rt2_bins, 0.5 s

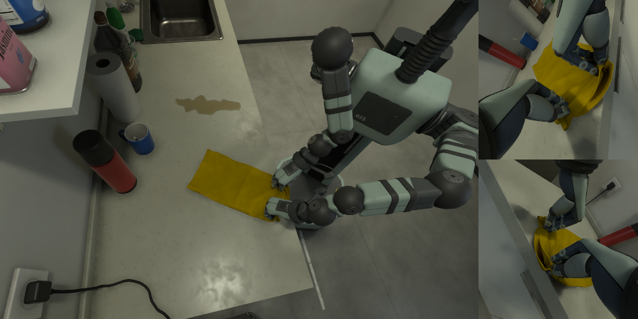R 452 -145 14, 6 -2 -100, 90 -44 6, 0, tips 12 33 106, 23 41 105, 2 45 106, -10 38 102. L 543 -123 15, 1 -1 -100, -15 99 -1, 0, tips 14 -32 105, 19 -43 106, 3 -38 105, -11 -38 102. Camera 823 -136 755, -44 -22 -87, -55 83 7

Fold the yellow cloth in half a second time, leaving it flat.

0 131 121 155 128 128 128 255 128 128 128 128 128 128 128 128 128 128 128 128 129 121 155 128 128 128 255 128 128 128 128 128 128 128 128 128 128 128 128
